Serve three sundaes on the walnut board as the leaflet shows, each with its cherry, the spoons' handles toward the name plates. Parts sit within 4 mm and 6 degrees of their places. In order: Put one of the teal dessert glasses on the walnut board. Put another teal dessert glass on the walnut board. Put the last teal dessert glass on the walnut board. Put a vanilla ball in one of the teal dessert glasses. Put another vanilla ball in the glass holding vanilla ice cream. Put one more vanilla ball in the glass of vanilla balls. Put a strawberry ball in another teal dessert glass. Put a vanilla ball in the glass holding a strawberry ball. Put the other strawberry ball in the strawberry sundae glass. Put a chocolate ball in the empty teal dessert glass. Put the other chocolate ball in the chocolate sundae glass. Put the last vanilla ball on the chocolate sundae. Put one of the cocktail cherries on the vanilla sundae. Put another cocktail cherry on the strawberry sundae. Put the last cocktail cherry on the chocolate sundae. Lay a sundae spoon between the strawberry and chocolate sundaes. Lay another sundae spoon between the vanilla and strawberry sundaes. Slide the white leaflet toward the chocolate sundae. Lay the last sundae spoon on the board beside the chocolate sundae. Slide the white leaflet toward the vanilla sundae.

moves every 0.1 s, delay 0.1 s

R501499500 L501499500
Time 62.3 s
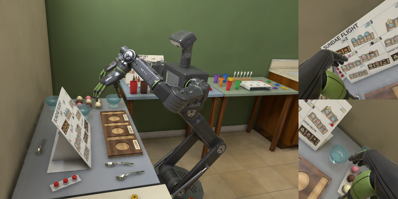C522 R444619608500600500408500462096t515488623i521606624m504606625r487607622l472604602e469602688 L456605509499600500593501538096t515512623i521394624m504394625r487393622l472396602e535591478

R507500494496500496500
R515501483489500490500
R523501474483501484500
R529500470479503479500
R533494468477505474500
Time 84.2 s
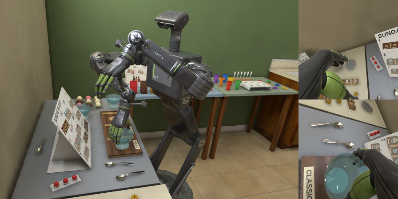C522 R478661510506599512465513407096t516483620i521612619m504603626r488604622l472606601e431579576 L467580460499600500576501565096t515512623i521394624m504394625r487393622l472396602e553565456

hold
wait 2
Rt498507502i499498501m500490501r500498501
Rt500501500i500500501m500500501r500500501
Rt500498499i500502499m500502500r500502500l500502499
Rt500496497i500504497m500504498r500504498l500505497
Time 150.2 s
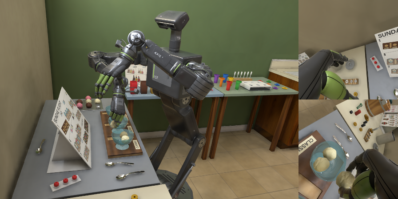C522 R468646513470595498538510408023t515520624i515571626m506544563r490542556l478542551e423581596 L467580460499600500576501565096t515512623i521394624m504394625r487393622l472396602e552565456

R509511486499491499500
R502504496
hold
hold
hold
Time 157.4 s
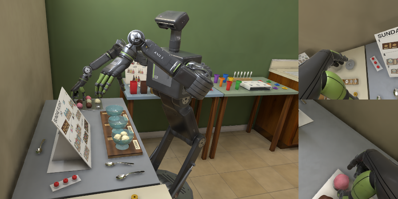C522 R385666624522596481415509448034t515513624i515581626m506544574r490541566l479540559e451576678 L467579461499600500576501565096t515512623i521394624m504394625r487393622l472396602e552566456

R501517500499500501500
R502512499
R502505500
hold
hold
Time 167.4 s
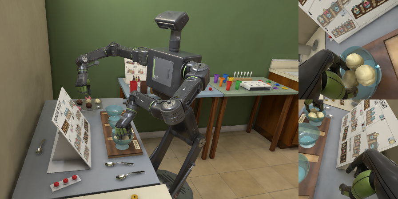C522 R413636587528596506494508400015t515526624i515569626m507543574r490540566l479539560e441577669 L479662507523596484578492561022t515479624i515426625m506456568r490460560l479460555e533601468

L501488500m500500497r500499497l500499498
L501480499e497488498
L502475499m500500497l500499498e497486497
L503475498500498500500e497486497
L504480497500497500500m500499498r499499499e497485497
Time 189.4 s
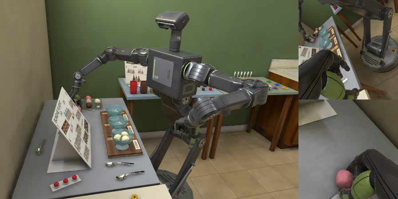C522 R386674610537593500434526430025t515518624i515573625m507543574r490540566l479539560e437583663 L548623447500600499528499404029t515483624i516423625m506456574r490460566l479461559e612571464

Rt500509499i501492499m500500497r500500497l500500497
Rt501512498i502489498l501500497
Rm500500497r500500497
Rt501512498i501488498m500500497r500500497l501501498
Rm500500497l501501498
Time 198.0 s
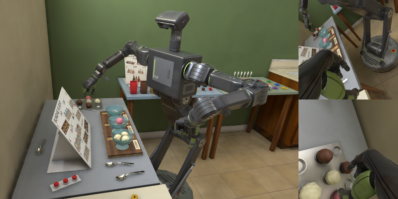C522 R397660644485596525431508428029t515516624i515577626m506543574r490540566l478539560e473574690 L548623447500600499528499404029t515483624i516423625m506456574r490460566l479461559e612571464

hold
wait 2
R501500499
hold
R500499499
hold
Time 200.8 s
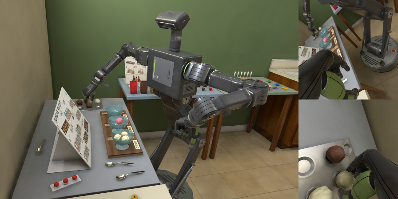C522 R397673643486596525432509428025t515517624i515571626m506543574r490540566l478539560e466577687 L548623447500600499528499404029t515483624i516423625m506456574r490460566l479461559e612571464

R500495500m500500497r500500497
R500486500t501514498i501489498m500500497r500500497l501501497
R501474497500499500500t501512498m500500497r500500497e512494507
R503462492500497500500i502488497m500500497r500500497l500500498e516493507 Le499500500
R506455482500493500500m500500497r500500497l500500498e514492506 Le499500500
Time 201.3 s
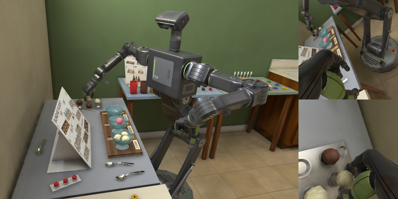C522 R397665642486596525432509427023t515519624i515572626m507543569r490540561l479540555e468575688 L548623447500600499528499404029t515483624i516423625m506456574r490460566l479461559e612571464

R509454468501488499500e507494502
R511455459501485499500m500500497r500501497l500501498
R511456454501483499500
R513460453501483499500
R516463451501483499500t501513498m500501498r500501499l500501498
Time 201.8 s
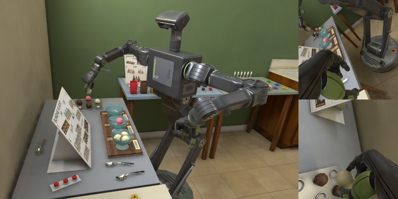C522 R403641623480595522453511413023t515519624i516571625m507543565r490541557l478541552e471573689 L548623447500600499528499404029t515483624i516423625m506456574r490460566l479461559e612571464

R520468450501482499500
R523474448501482499500
R527481447501482500500i501489498m500501499r499501499
R531488446501483500500
R533496447501483499500
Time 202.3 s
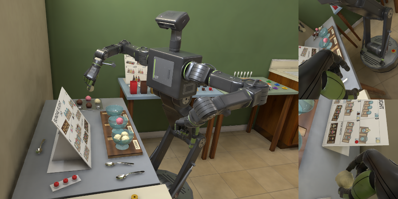C522 R415627596474595517484513402024t515519624i516571625m507545563r490542556l478542551e458573683 L548623447500600499528499404029t515483624i516423625m506456574r490460566l479461559e612571464

R535504448501483499500
R538510451500483500500
R540514454500483500500e464507462
R541519457501482500500e465507457
R541523459501482500500
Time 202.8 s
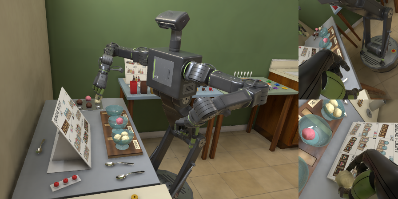C522 R435632569470595510515516402024t515520624i515572625m507545563r490542556l478542551e438577665 L548623447500600499528499404029t515483624i516423625m506456574r490460566l479461559e612571464

R542526462500483500500
R542528465500484500500
R538527470500485500500
R530522477500488500500
R519514485500492500500e494509474
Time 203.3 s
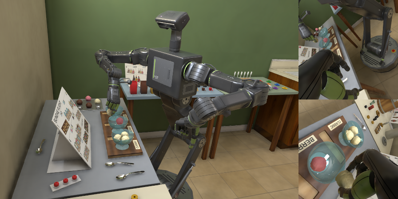C522 R456646550468595503543517411024t515520624i515572625m507545563r490542556l478542551e425586637 L548623447500600499528499404029t515483624i516423625m506456574r490460566l479461559e612571464

R509506495t502512498r500501500
R502500500499499500500
hold
hold
hold
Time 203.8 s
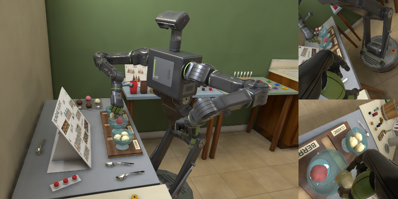C522 R460649547468595501548517414024t516519624i515572625m507545563r490543556l478542551e423588631 L548623447500600499528499404029t515483624i516423625m506456574r490460566l479461559e612571464

hold
R499499502
R499499503
hold
hold
hold
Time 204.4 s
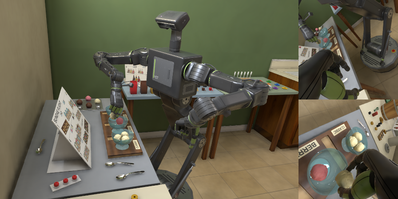C522 R460649547468595501548517414024t516519624i515572625m507545563r490543556l478542551e423588631 L548623447500600499528500404029t515483624i516423625m506456574r490460566l479461559e612571464

R501509501
R502519501
R503524502
R502522502
R502517502
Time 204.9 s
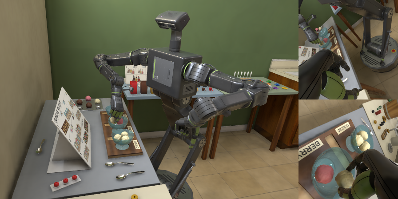C522 R461657547468595501547517414024t516519624i515572625m507545563r490543556l478542551e424592631 L548623447500600499528500404029t515483624i516423625m506456574r490460566l479461559e612571464

R501511502
R501505501
R500501501
hold
hold
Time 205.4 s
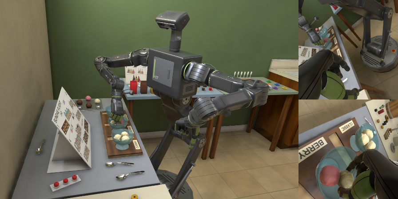C522 R461661547468595501548517414024t516519624i515571625m507545563r490543556l478542551e425595630 L548623447500600499528500404029t515483624i516423625m506456574r490460566l479461559e612571464

Rt500506499i500494499
Rt500499500i500499500
Rt500498500i500502500
Rt500496500i500504500
hold
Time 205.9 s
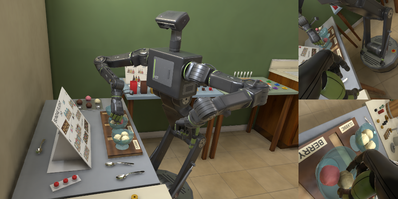C522 R461661547468595501547517414027t516517625i515573626m507545563r490543556l478542551e425595631 L548623447500600499528500404029t515483624i516423625m506456574r490460566l479461559e612571464

Rt500498500i500503500m500500501
Rt500501500m500499505r500499504l500499501
Rm500499506l501498505
R500495501m500500506r500497504l500499504
R499487501m500500506r500499505l501499506
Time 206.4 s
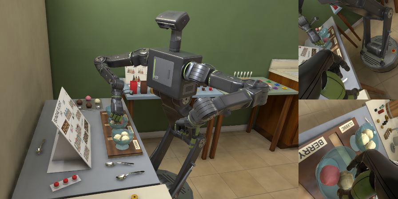C522 R461661547468595501547517414030t516516625i515577626m507544568r490542560l478540554e425595631 L548623447500600499528500404029t515483624i516423625m506456574r490460566l479461559e612571464

R496477505500502500500t499500500m500499505r500499505
R492469512500506500500r500500504l501499504
R485472524500513499500
R477484538500520497500m500500501r500500501
R472495548500524496500
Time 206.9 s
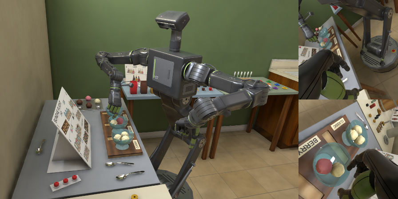C522 R456649554469595505536517408029t515516625i515577626m507543573r490540565l479539559e425589638 L548623447500600500528500404029t515483624i516423625m506456574r490460566l479461559e612571464

R471499551500525496500
R471499550499526497500
R471500549499526497500
R471500549499525497500
R471499550499525497500
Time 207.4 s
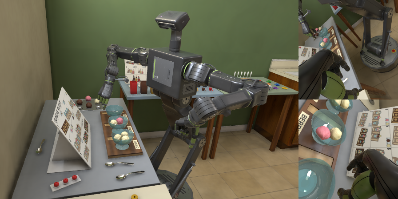C522 R440649580481597516491514401029t515516625i515577626m507543574r490540566l479539559e441580668 L548623447500600499528500404029t515483624i516423625m506456574r490460566l479461559e612571464

R471499550498526497500e540482533
R471499550498526497500e539486527
R471500550498525498500e537488523
R471501550498525498500
R471502550497525498500
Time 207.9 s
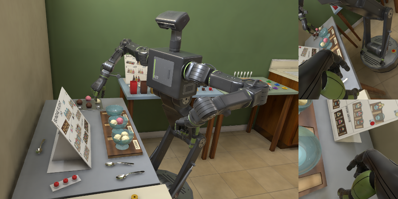C522 R424649607495598518447512416029t515516625i515577626m507543574r490540566l479539559e461571685 L548623447500600499528499404029t515483624i516423625m506456574r490460566l479461559e612571464

R471504550497526498500
R471506550497526499500
R472507549497525499500e515500506
R472508549497525499500
R472510549497525500500
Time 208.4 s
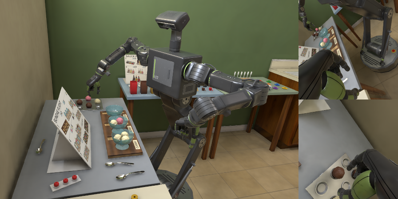C522 R409653633506599511415511449029t515516625i515577626m507543574r490540566l479539559e473567690 L548623447500600499528499404029t515483624i516423625m506456574r490460566l479461559e612571464

R473512549497525500500
R473513548497525501500
R476512542498522501500e497508500
R481509534498518501500
R488506522499512501500
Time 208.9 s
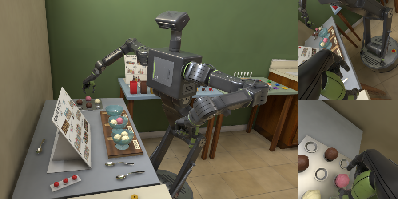C522 R394659656509600502401509489029t515516625i515577626m507543574r490540566l479539559e472569690 L548623447500600499528499404029t515483624i516423625m506456574r490460566l479461559e612571464

R495502510
R499499502500501500500
hold
hold
hold
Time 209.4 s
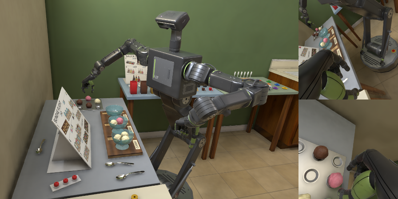C522 R392660661509600500400509497029t515516625i515577626m507543574r490540566l479539559e471570689 L548623447500600499528499404029t515483624i516423625m506456574r490460566l479461559e612571464

hold
R500500499
R501500498
hold
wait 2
R500509500t500496500i500505500
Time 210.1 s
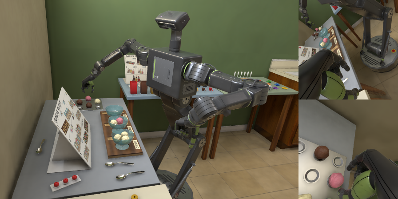C522 R392661660509600500400509497029t515516625i515577626m507543574r490540566l479539559e471570689 L548623447500600499528499404029t515483624i516423625m506456574r490460566l479461559e612571464

R500518500
R499523499t500496500
R499522499
R500517500
R501511500
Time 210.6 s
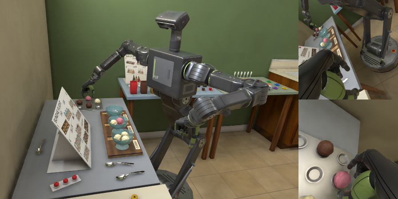C522 R392671660509600500400509497036t515512625i515582625m507543574r490540566l479539559e466572687 L548623447500600499528499404029t515483624i516423625m506456574r490460566l479461559e612571464

R501505500
hold
hold
Rt500506500i500495500
hold
Rt500506500i500495500
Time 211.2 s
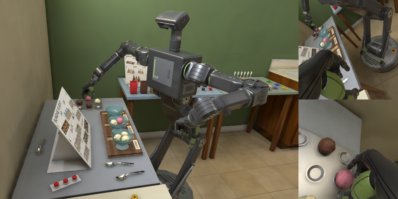C522 R392673660509600500400509497032t515514625i515579626m507543574r490540566l479539559e465573687 L548623447500600499528499404029t515483624i516423625m506456574r490460566l479461559e612571464

Rt500504500i500495500
Rt500504500i500495500
Rt500504500i500495500
Rt500501500i500498500
Rt501505499i501494499m500500499r500500499l500500499
Rt501510498i501490498m500500497r500500497l500500498
